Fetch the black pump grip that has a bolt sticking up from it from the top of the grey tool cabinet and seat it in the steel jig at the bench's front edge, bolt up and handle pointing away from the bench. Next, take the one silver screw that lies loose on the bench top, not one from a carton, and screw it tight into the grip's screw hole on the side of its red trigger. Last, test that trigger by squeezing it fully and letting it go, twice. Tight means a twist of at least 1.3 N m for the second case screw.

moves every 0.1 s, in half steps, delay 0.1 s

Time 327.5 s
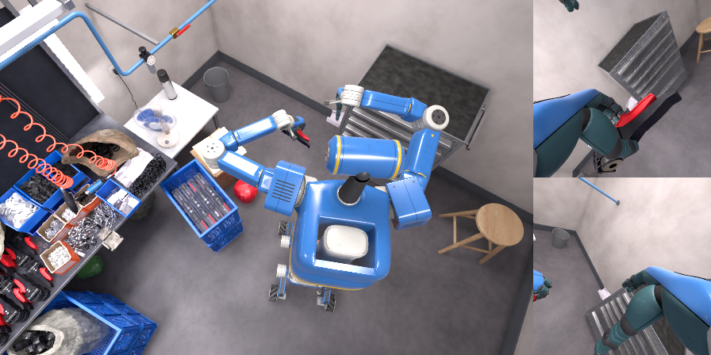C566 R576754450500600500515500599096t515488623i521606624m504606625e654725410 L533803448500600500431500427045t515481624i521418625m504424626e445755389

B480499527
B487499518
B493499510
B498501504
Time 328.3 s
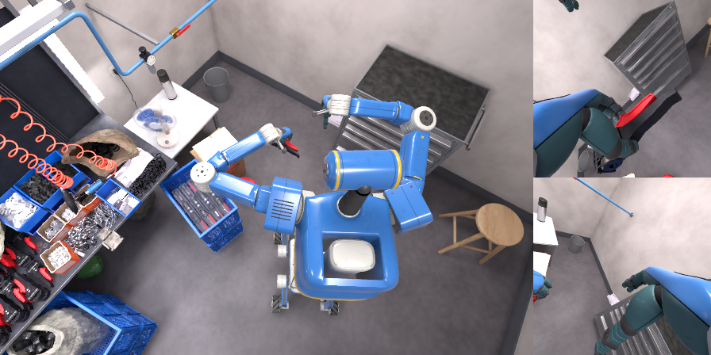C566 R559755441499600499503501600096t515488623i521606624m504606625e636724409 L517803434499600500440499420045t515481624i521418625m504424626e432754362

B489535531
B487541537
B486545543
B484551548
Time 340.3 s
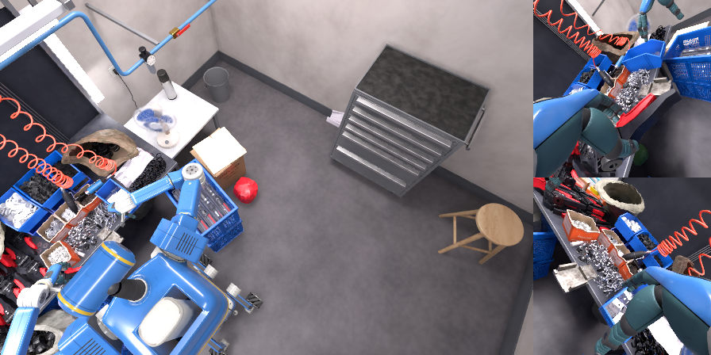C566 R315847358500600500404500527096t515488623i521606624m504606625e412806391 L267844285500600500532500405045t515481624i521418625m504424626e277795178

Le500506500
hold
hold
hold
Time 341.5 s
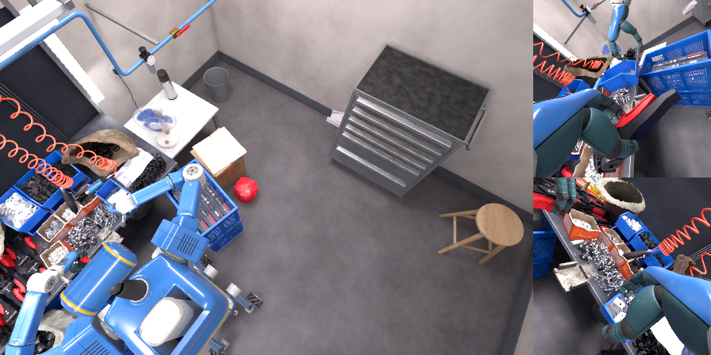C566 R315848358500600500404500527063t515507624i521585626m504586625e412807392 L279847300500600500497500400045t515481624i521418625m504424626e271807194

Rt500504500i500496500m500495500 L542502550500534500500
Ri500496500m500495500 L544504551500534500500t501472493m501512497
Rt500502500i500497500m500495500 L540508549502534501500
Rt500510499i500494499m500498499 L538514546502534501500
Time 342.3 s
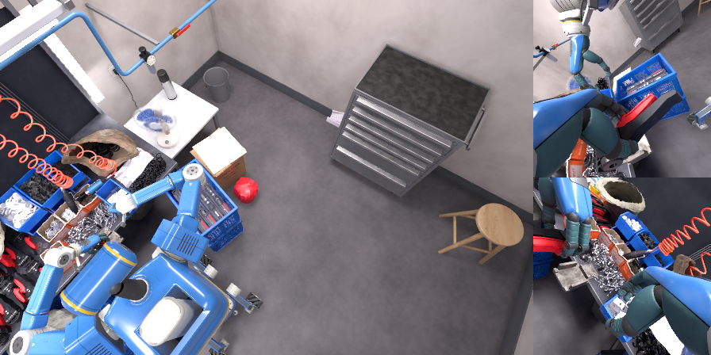C566 R315848359500600500404500527049t515516624i521579626m504579625e412807392 L294854319500600499452500412045t515482624i521419625m504425626e267816219

L516548524502514501500
L516546521502514501500
L511530513
hold
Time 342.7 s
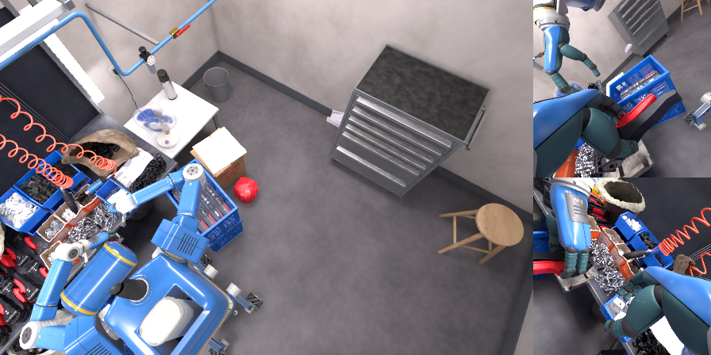C566 R315848359500600500404500527050t515514624i521579625m504579625e412807392 L298864325500600500442500418045t515482624i521419625m504425626e270822226

hold
hold
hold
hold
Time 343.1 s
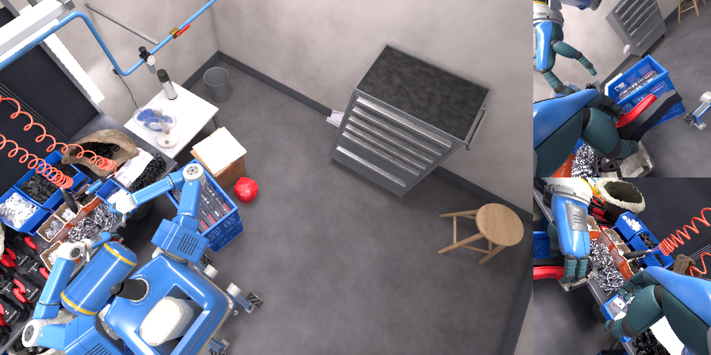C566 R315848359500600500404500527050t515514624i521579625m504579625e412807392 L298866326500600500442500419045t515482624i521419625m504425626e270823227

L498496496t503471492i498519497m501512496
L499496495
hold
hold
hold
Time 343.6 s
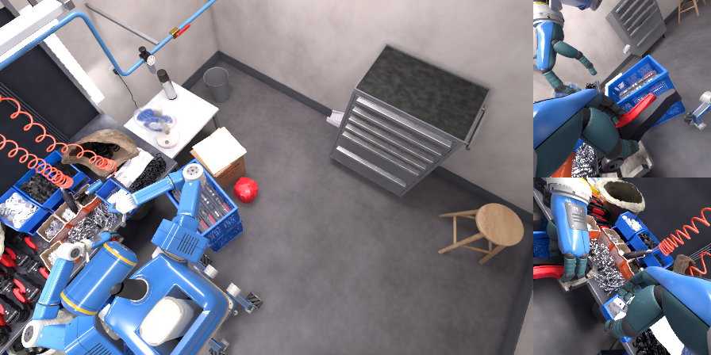C566 R315848359500600500404500527050t515514624i521579625m504579625e412807392 L298866325500600500442500419045t516482624i520419625m505425626e270823226

L499516497502502504500
L497534498505504508500
L496540495507504509500
L498532496507504509500
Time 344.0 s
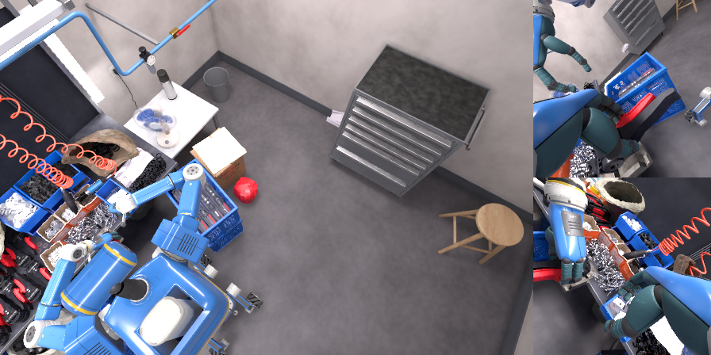C566 R315848359500600500404500527050t515514624i521579625m504579625e412807392 L297872325496600503440500420045t516482624i520419625m505425626e271825225

L499528497
L501526498
L499524497501500503500
L499522497
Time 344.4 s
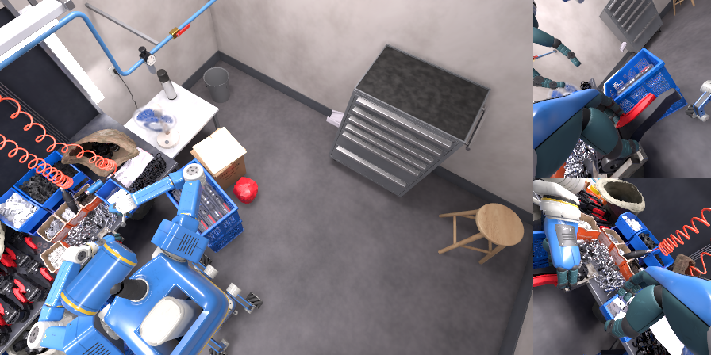C566 R315848359500600500404500527050t515514624i521579625m504579625e412807392 L296878325494600504439500421045t516482624i520419625m505425626e272828224

L501518498502500501500
L501518498
L501510498
hold
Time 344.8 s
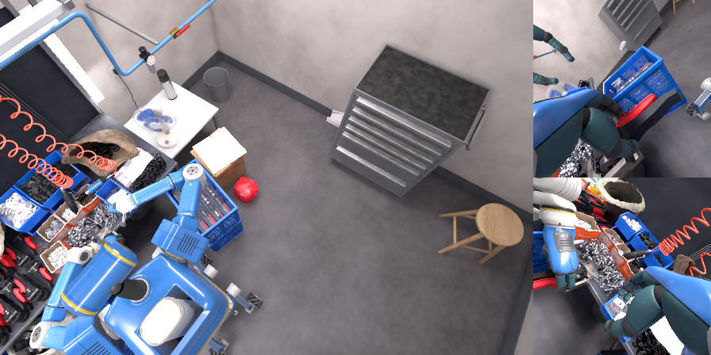C566 R315848358500600500404500527050t515514624i521579625m504579625e412807392 L296881325493600505439500421045t516482624i520419625m505425626e273830224

hold
hold
hold
hold
L499504497t500485497i500510499m500506498
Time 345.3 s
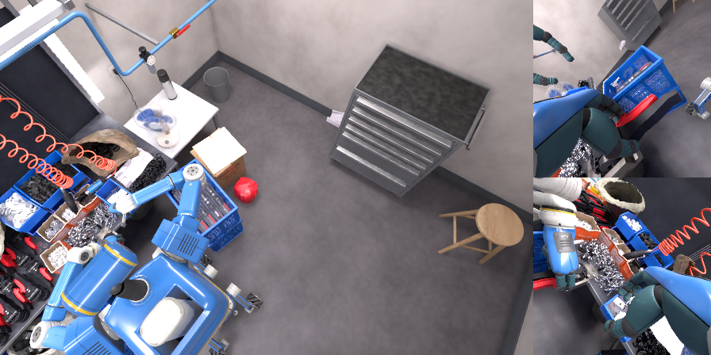C566 R315848358500600500404500527050t515514624i521579625m504579625e412807392 L296881325493600505439500421045t516482624i520419625m505425625e273830224

L499502497t501500500i500501500m500501500
Lt500502500i500498500m500498500
Lt500504500i499496500m500496500
Lt500510500i500491500m500490500
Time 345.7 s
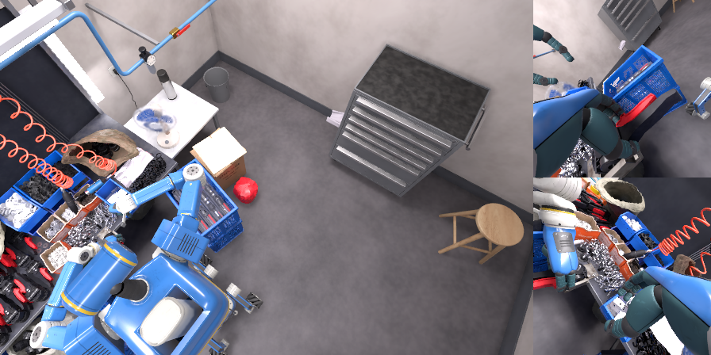C566 R315848359500600500404500527050t515514624i521579625m504579625e412807392 L296881325493600505439500421048t516484624i521417625m504424626e273830224

Lt499510500i500491500m500490500
Lt499506500i501497500m500494500
L501496498t499501500i500504500
Li500506500
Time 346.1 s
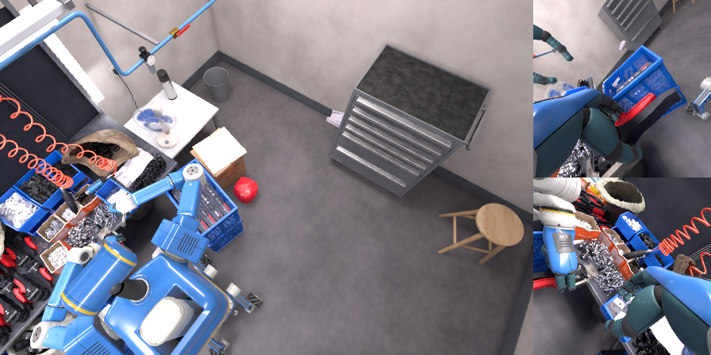C566 R315848358500600500404500527050t515514624i521579625m504579625e412807392 L296882325493600505439500421067t516493624i521409625m504414626e273830224

Lm500501500
hold
Rt500497501i500504501m500495498
Rt500489501i498513501m500479488
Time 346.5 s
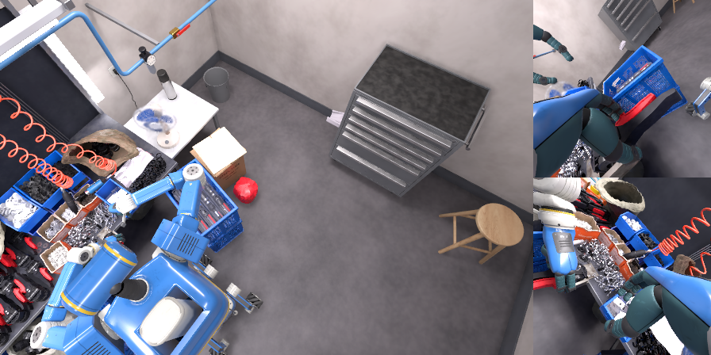C566 R315848359500600500404500527050t515514625i521580625m504579625e412807392 L296882325493600505439500421063t515492624i521414625m504415626e273830224

Rt500481500i496518500m501467468
Rt501480499i495521498m502471460
Rt500483497m502484466
Rt500490498i498508498m501496479
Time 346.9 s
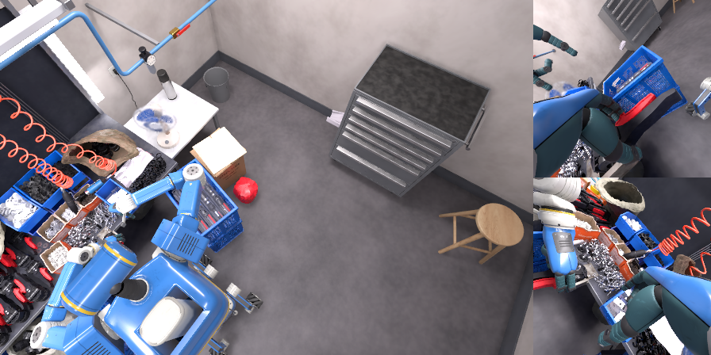C566 R315848359500600500404500527064t515495625i517601625m505545590e412807392 L296882325493600505439500421063t515492624i521414625m504415626e273830224

hold
Rm500500495
Rt500510501i499495501 L501492498
Rt500512502i499489502 L501460498e487478502
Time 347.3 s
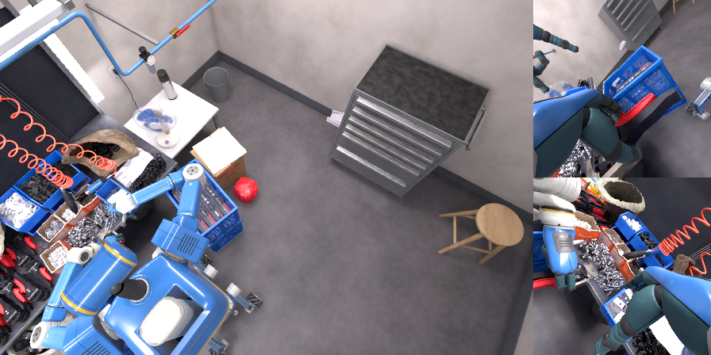C566 R315848359500600500404500527072t515488623i516605624m506543575e412807392 L296882325493600505439500421063t515492624i521414625m504415626e273830224

Rt500514501i500488501 L501426498
Rt500510496i500487495 L497416494
Rt500510491i500489491 L492426486498496499500
Rt501512484i501487483 L480444472499484497500
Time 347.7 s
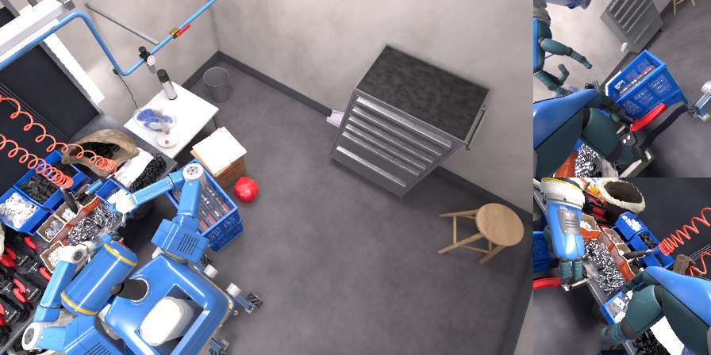C566 R315848359500600500404500527046t515504623i515588623m506543575e412807392 L295868324493600505439500420063t515492624i521414625m504415626e270824224

Rt500510485i501489486 L466460459499472497500
Rt501512490i501490491 L458472450499466497500
R495498492t501511496i501490498 L455480443499464497500
R472506477500506500500t501511498i501488500 L455484443499462497500
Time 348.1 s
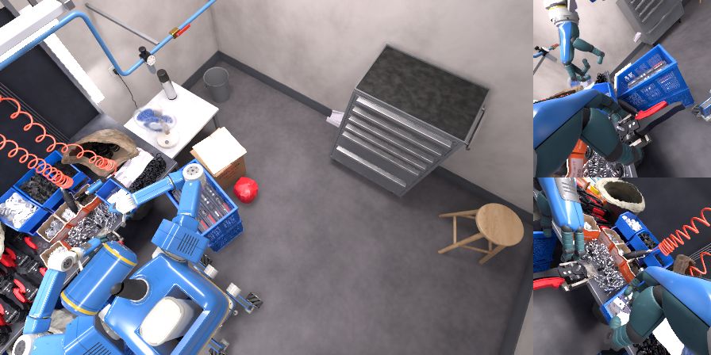C566 R315848358500600500404500527026t516518607i516574608m506543575e412807392 L288860316494600503457500410063t515492624i521414625m504415626e269819214

R447516457500514500500t501510499i501488500 L454484445499462497500
R433520444501518498500i501495500 L452484444501464498500
R429520444501518498500i501495500 L450484443501464498500
R430518442500516500500t500505500 L453484442500464496500
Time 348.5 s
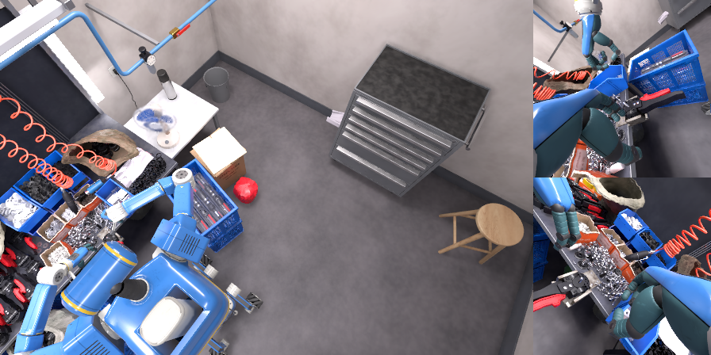C566 R303851350501600500407501536009t517529606i518563608m506543574e398814389 L278857304495600502483501402063t515492624i521414625m504415626e270814199

R431518443501516503500t499495500i500496499m500500499 L455484443499464497500
R433518444501518503500t500502498i501492496m500500497 L456484444499464497500
R436520448500518500500t501502500i500499500m500501500 L455482446499464497500
R440522453500516500500t501503501i500501501m500500501e423512450 L454482445499464497500
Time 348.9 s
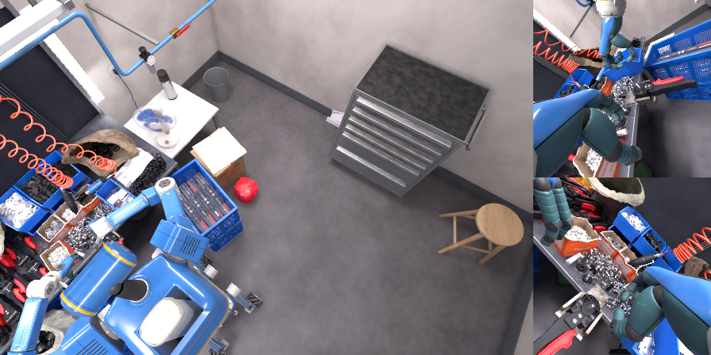C566 R289856338500600500412500548005t517530606i519557606m506543573e377820380 L268854292498600501509501400063t515492624i521414625m504415626e274808187

R446526459500514500500t500502501e435508452 L454484445499464497500
R450532466501510503500t500501500m500500501 L455484446499464497500
R455540471 L459482448498466499500
R460548477 L477488468500478500500
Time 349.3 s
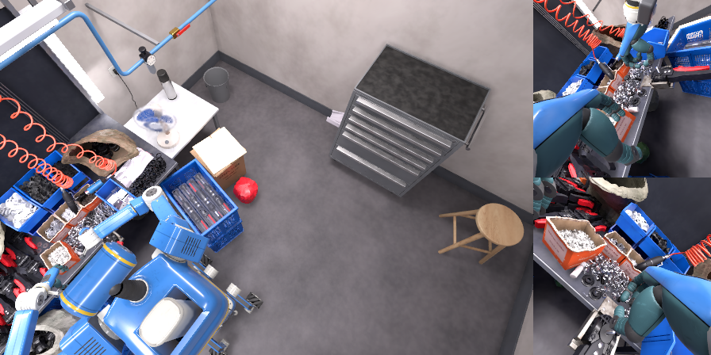C566 R276863330501600500417500556003t518533606i518560608m506543574e363823370 L258851280500600500535500406063t515492624i521414625m504415626e279800177

R465552481 L494494490500492500500
R466554487
R468554488
R467554485500500500500
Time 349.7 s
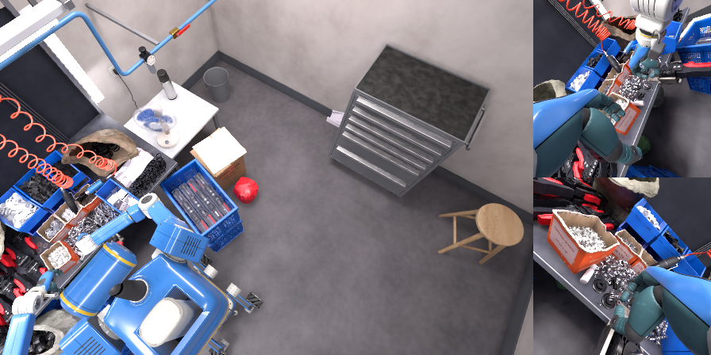C566 R268874326500600500417500556003t518534606i518560608m506543574e358827362 L255851278500600500541500409063t515492624i521414625m504415626e280797174

R471548485
R483528490
Re494498494 L502496501
hold
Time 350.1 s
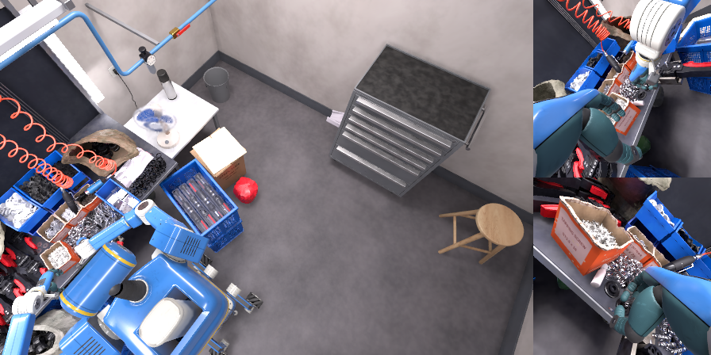C566 R263883323501600500417501556003t518534606i518560608m506543574e354830356 L255851278500600500541500409063t515492624i521414625m504415626e280797174

R503496502
hold
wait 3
L503498502
L505498503
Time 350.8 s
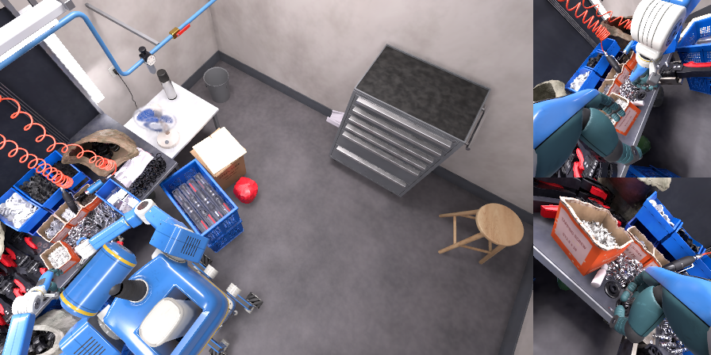C566 R263883324500600500417500555003t518534606i518560608m506543574e354830356 L255851278500600500541500409063t515492624i521414625m504415626e280797174

hold
hold
hold
R503508499
R503518499
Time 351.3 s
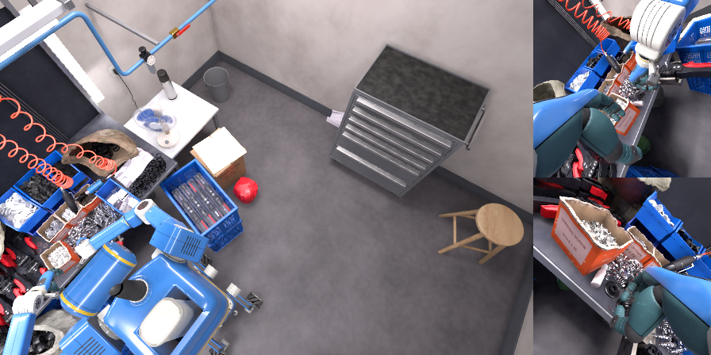C566 R263883324500600500417500555003t518534606i518560608m506543574e354830356 L256851278500600500541500409063t515492624i521414625m504415626e280797174

R503524499500498500500
R503524499
R503520499
R504516500
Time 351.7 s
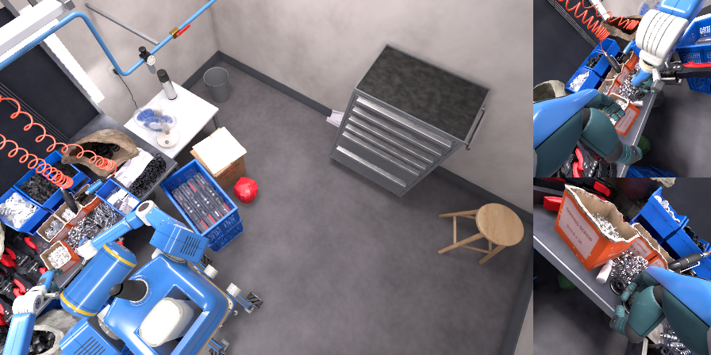C566 R263888323500600500416500555003t518534606i518560608m506543574e355832355 L256851278500600500541500409063t515492624i521414625m504415626e280797174

R506510506
R508510510
R507512509
R506514506i499502501
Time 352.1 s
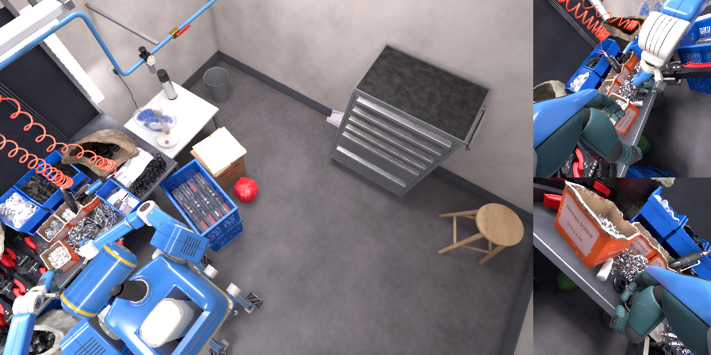C566 R263889324499600501416499555002t518534606i519558607m506543574e356832355 L256851278500600500541500409063t515492624i521414625m504415626e280797174

R504514505i499503502
hold
hold
Ri499504503
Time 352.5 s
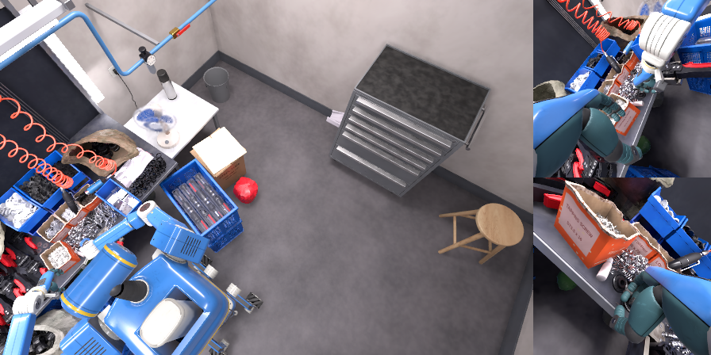C566 R263889324499600501416499554002t518534606i519558606m506543574e356833355 L256851278500600500541500409063t515492624i521414625m504415626e280797174

hold
R504512505
R505508503i499505503
R503504502i499505504
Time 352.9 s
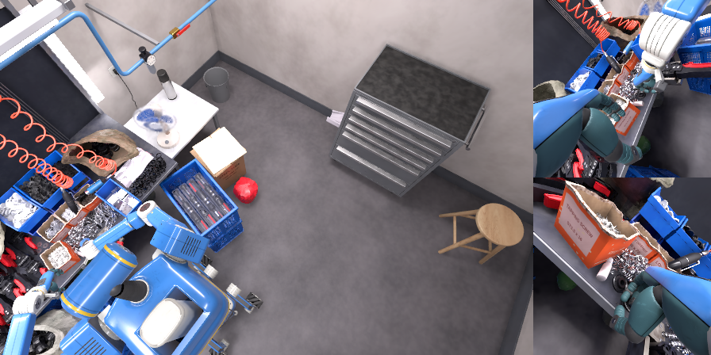C566 R263889324499600501416499554002t518534606i518559607m506543574e356833355 L256851278500600500541500409063t515492624i521414625m504415626e280797174

R502500501
R503498502i499504503
R509498505498502499500
R512498512498504499500
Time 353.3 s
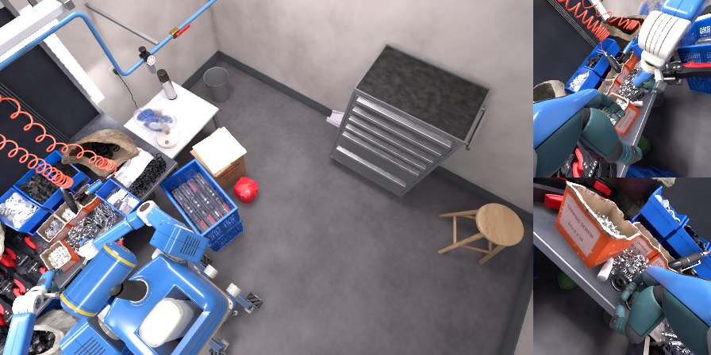C566 R263889323500600500416500555004t518534606i518562610m506543575e356833355 L256851278500600500541500409063t515492624i521414625m504415626e280797174

R514500515i499501500
R510502515500504500500i499500500
R501502505i499500500
R496502495 L502498501
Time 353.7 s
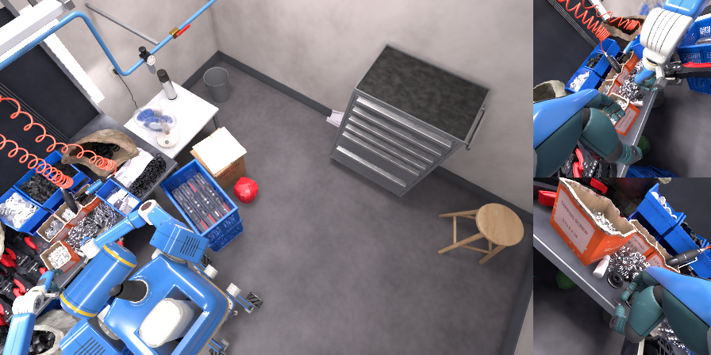C566 R265889325499600500417499556004t518534606i518562609m506543574e357833356 L256851278500600500541500409063t515492624i521414625m504415626e280797174

R496504495i500500499
R499508497i500499499
R501506498
R503504499i500499499e494496499
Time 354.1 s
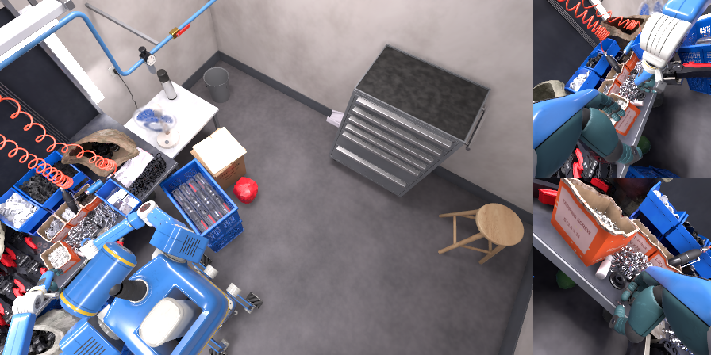C566 R264890324500600500418500557004t518534606i518561608m506543574e356833355 L256851278500600500541500409063t515492624i521414625m504415626e280797174

Ri500499500
Ri500499500
hold
hold
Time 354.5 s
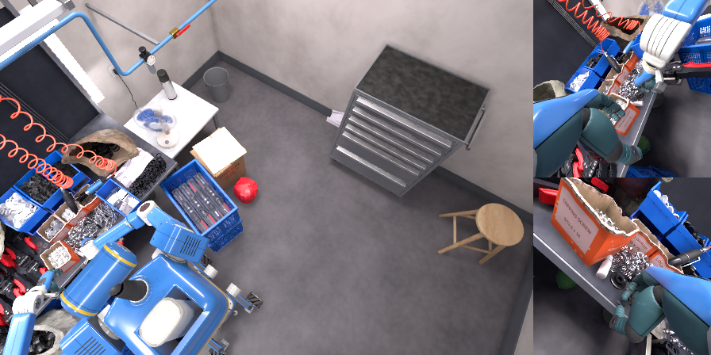C566 R264890324500600500418500557003t518534606i518561607m506543574e356833355 L256851278500600500541500409063t515492624i521414625m504415626e280797174

Ri500499501
Rt500504500i501496500
R503502502
Ri501496500
Rt500502500i500496501
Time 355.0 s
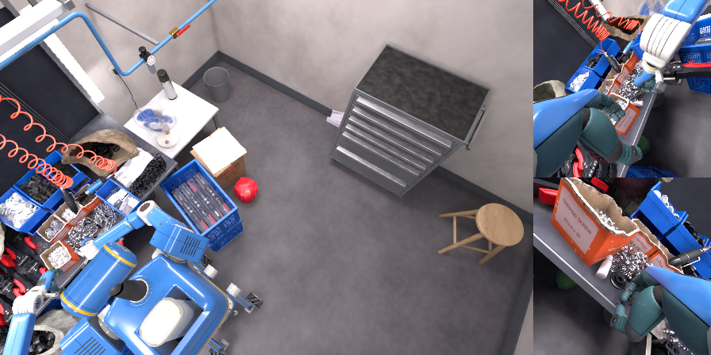C566 R264890324500600500418500557000t518536606i519558607m506543574e356833355 L256851278500600500541500409063t515492624i521414625m504415626e280797174

Ri500496501
Rt500502500i500496501
Rt500503500i500496500
Rt500503500
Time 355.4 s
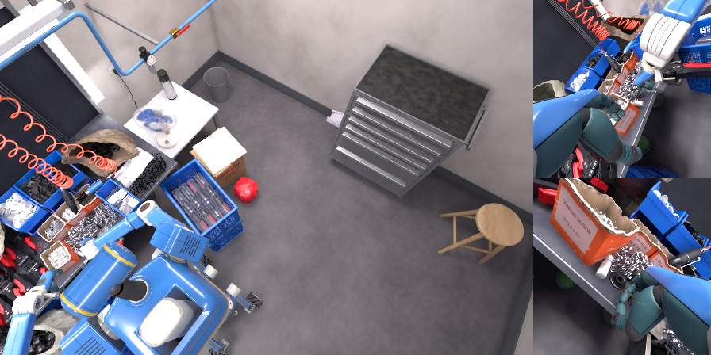C566 R263890324499600500418500557000t518538606i519553607m506543574e356833355 L256851278500600500541500409063t515492624i521414625m504415626e280797174

Rt500500499i500499500
Rt500502498i500498499m500500497
Ri501497498
Rt500503499m500500497
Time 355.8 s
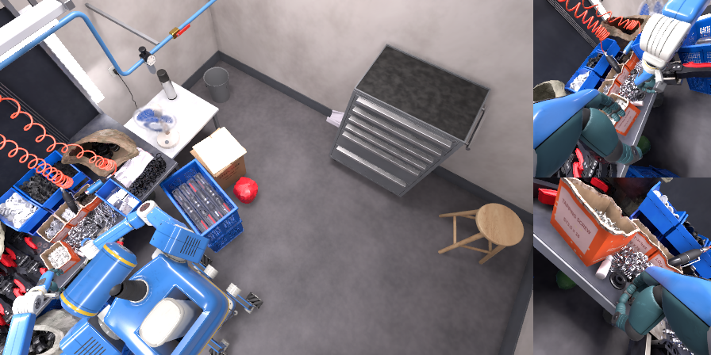C566 R263890324499600500418500557000t518539606i519553607m506543574e356833355 L256851278500600500541500409063t515492624i521414625m504415626e280797174

Rm500500497
Rm500500497
Rm500500497
Rm500500497
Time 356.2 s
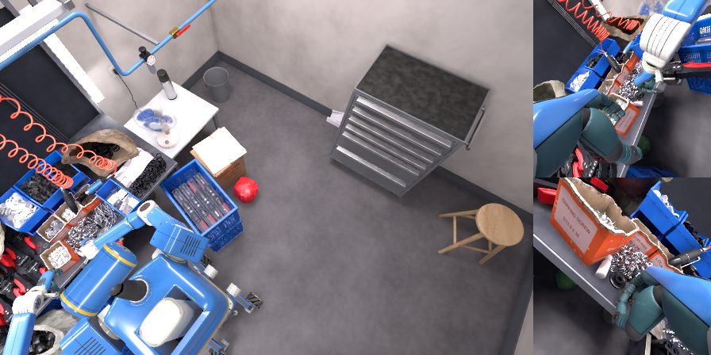C566 R264890325500600500418500557000t518540606i520553607m506544570e356833355 L256851278500600500541500409063t515492624i521414625m504415626e280797174

hold
Rm500500497
hold
hold
R503494499
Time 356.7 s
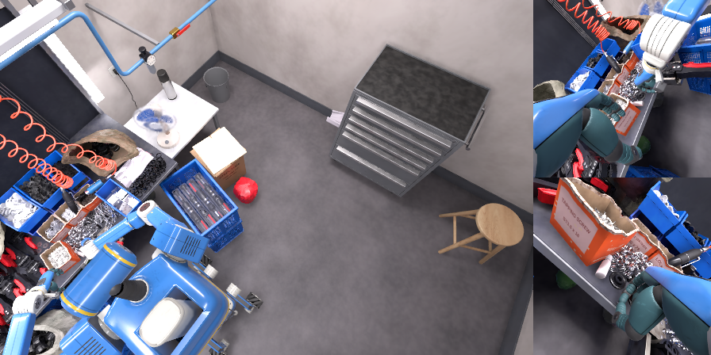C566 R264890325500600500418500557000t518540606i520553607m506544565e356833355 L256851278500600500541500409063t515492624i521414625m504415626e280797174

R503488499
R502480501
R503476499
R503470499
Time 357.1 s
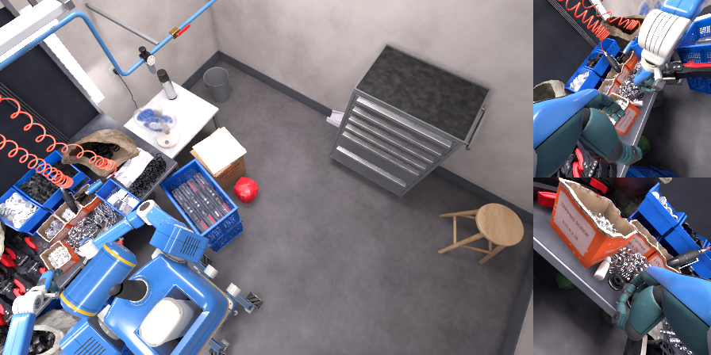C566 R264888324500600500418500557000t518540606i520553607m506544565e356832356 L256851278500600500541500409063t515492624i521414625m504415626e280797174

R502464501
R502456501
R503456502
R503470502
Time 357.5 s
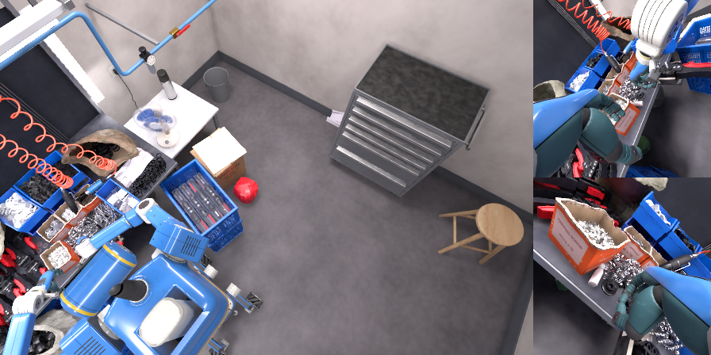C566 R264880324500600500418500557000t518540606i520553607m506544565e355829358 L256851278500600500541500409063t515492624i521414625m504415626e280797174

hold
hold
hold
R512490500509490505500
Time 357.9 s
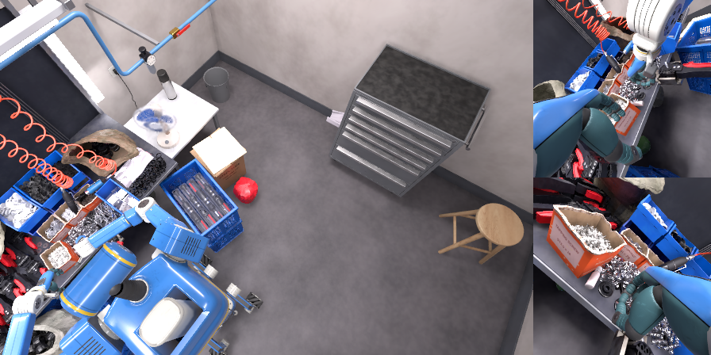C566 R264878325500600500418500557000t518540606i520553607m506544565e355829358 L256851278500600500541500409063t515492624i521414625m504415626e280797174

R521484501519478511500
R526482504521474515500
R527482505521472515500e525488536
R527484505521472515500e526486534
